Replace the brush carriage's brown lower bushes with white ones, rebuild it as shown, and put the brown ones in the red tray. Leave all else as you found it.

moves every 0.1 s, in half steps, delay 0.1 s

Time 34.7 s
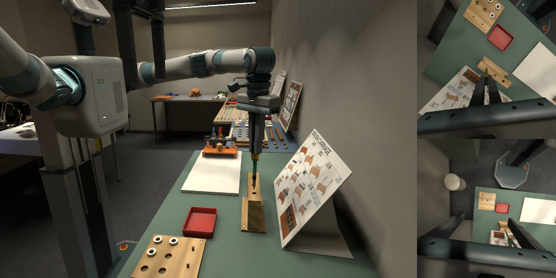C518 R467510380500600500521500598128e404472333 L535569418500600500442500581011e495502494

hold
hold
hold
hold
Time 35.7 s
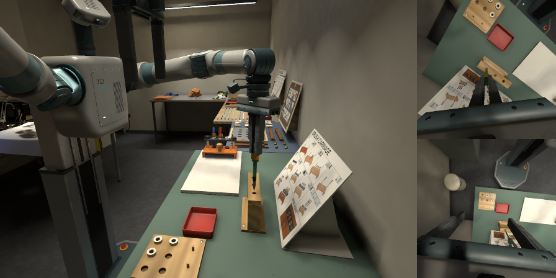C518 R467510380500600500521500598128e403472332 L535570418500600500442500581011e495502494

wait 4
L498508504
L498520504
L498534504
L498542504
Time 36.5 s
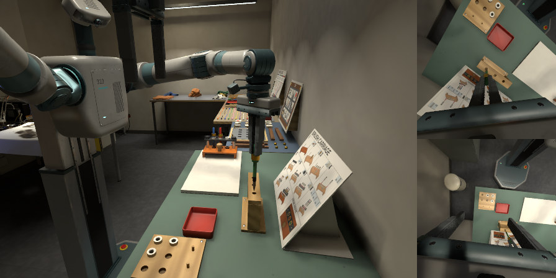C518 R467510380500600500521500598128e403472332 L535571418500600500442500581011e495503494

L498546504
L497548503
L497542503
L497534503
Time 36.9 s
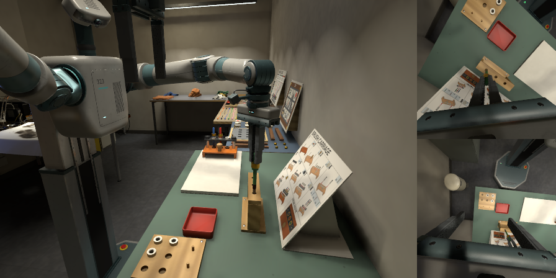C518 R467510380500600500521500598128e403472332 L535578418500600500442500581011e496507495

L498520504
hold
L497502503
hold
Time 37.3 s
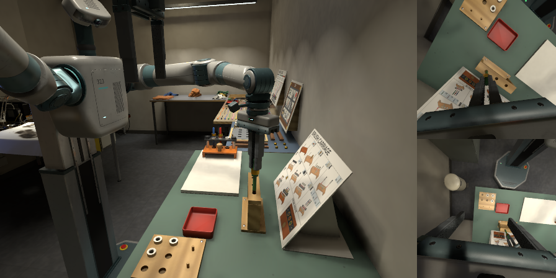C518 R467510380500600500521500598128e403472332 L535583418500600500442500581011e496510495

hold
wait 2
L498514504
L498532504
L498552504e495530487
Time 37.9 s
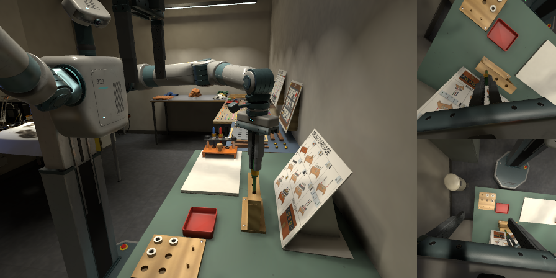C518 R467510380500600500521500598128e403472332 L535583418500600500442500581011e496510495

L497560503
L498558504
L497552503
L497542503
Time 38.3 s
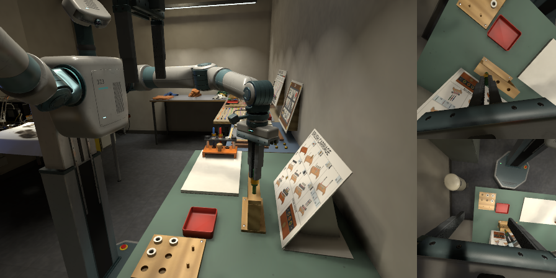C518 R467511380500600500521500598128e403472332 L535592418500600500442500581011e496515494

L497532503
hold
L498508504500500500518
L498500504
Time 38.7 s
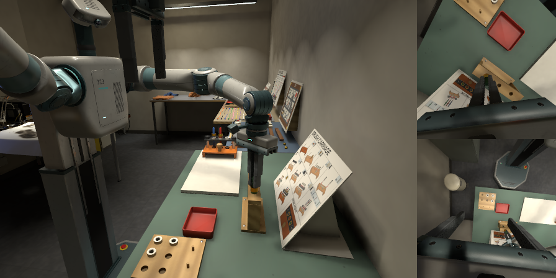C518 R467510380500600500521500598128e404472333 L535598418500600500442500581011e496519494

hold
hold
L497498503
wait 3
L498472504
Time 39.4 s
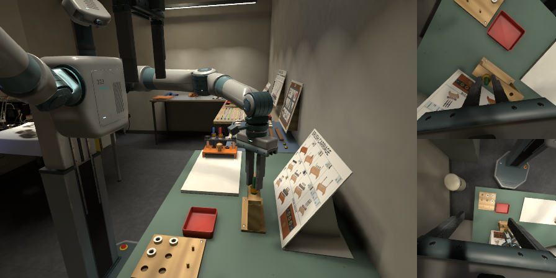C518 R467510380500600500521500598128e404472333 L535599418500600500442500581029e496519493

L498448506
L497424512
L494420526
L492436557e529456568
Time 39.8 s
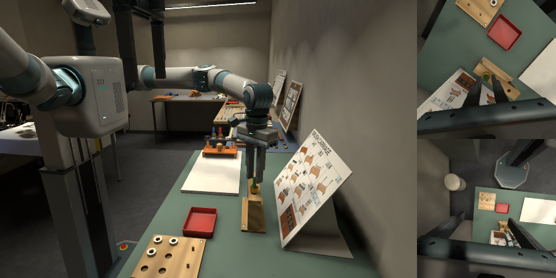C518 R467511380500600500521500598128e404472332 L535592419500600500442500581029e496516495

L486460592e542460603
L486482624e548468636
L482494644e545478654
L481498654e538484656
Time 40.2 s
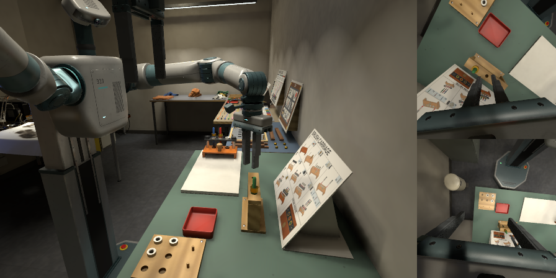C518 R467511380500600500521500598128e404472332 L534585432501600500442500581029e502508509

L479500658e528488660
L479502658e518490652
L479502658e508492655
L479502658e500492649
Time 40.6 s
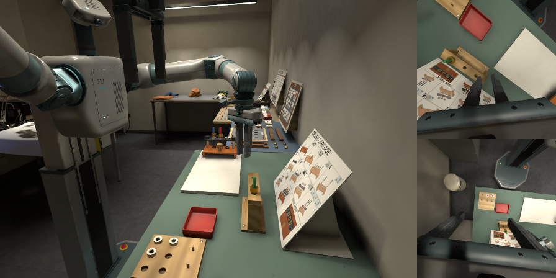C518 R467510380500600500521500598128e403472332 L531585456501600500442501581029e507505535

L479502658
L479504658
L479504658
L481502658
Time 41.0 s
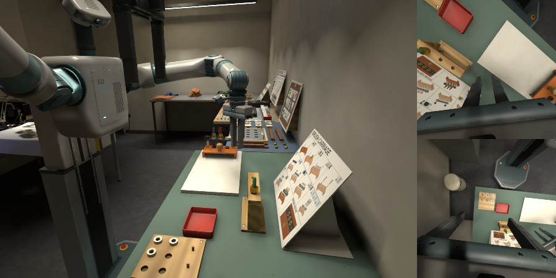C518 R467510380500600500521500598128e403473332 L528586480501600500442501581029e507504559

L479502658e460498641
L481502658
L479502658
L480502656
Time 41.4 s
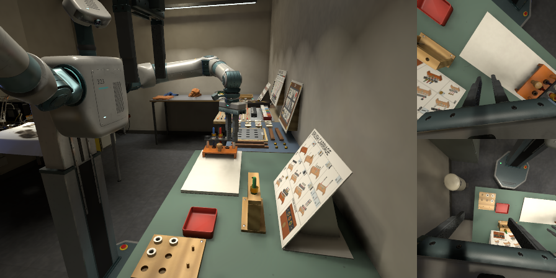C518 R467510380500600500521500598128e403473332 L525586505501600500442501581029e500504582

L480502656
L480502656e424508622
L480502656
L481500654
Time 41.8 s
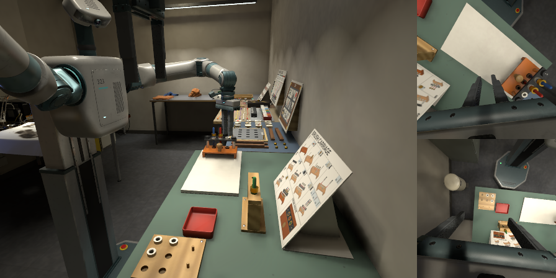C518 R467510380500600500521500598128e403473332 L522587529500600500442500581029e489506604

L481500654
L481502654
L481502652
L481502643e405516580
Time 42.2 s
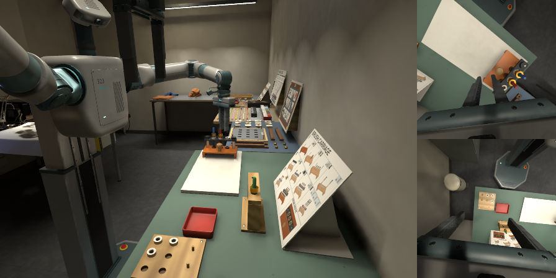C518 R467510380500600500521500598128e403473332 L519587554500600500442500581029e474508622

L483500627500502500500e416510563
L485500600
L490500572
L493498543
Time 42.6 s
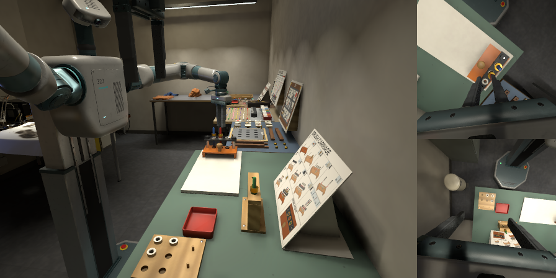C518 R467510381500600500521500598128e403473332 L516587573500600499442501582029e459510634

hold
hold
hold
hold
hold
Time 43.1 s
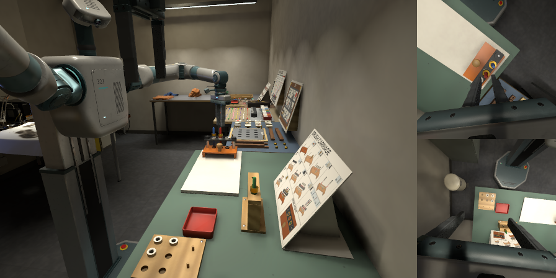C518 R467510380500600500521500598128e404473332 L516588577500600499442500582029e455511636

hold
L497498497
L498498495
hold
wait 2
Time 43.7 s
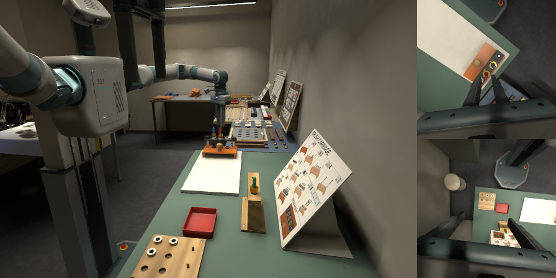C518 R467510380500600500521500598128e404473332 L516588576500600500442500582029e455511636

L496502498
L496514498
L496530498
L496544498
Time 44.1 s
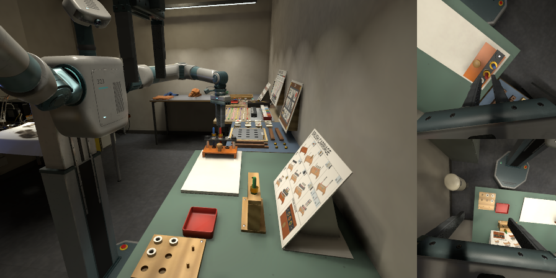C518 R467510380500600500521500598128e404473332 L516589576500600500442500582029e456511636

L496552498
L497548501
L497538501
L497522501
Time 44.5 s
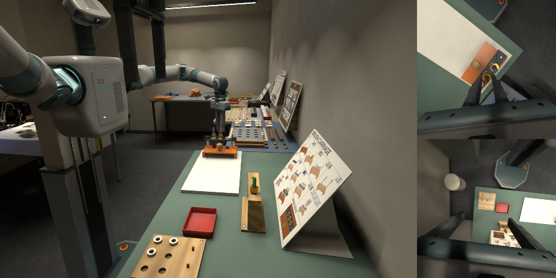C518 R467510380500600500521500598128e404473332 L516597576500600500442500582029e456513636

hold
L498502499
L498500499
L498500499500500500471
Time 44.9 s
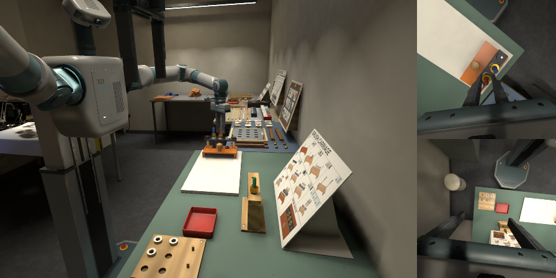C518 R467510380500600500521500598128e404473332 L516599576500600500442500582029e457514636

hold
hold
hold
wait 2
L498474499
